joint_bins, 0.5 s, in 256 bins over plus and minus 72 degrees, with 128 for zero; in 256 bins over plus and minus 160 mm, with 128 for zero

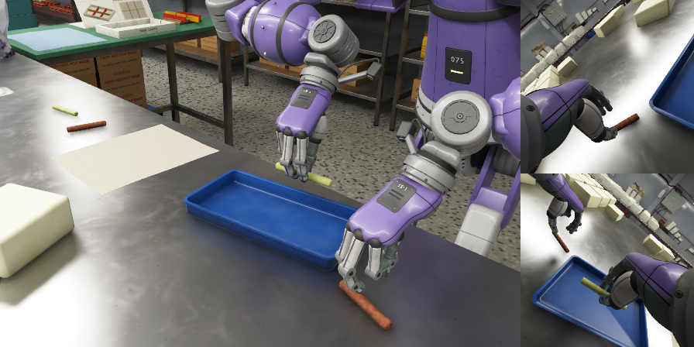R joints 90 45 -91 135 28 -84 83, 410 -71 103, 1 0 -100, 99 17 1, 9, tips 15 34 125, 24 58 126, 6 58 125, -10 43 56. L joints 94 50 -94 112 35 -56 65, 511 136 61, 1 1 -100, -97 24 -1, 33, tips 15 -23 124, 24 -71 125, 6 -71 125, -10 -40 66. Torso joints 446. Base. Camera 962 394 466, -62 -64 -46, -72 70 0

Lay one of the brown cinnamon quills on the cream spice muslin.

128 128 128 128 128 128 128 0 128 128 128 127 127 128 128 128 128 128 128 128 119 126 127 121 119 137 129 88 128 128 128 128 128 128 128 128 128 128 128 128 128 128 128 128
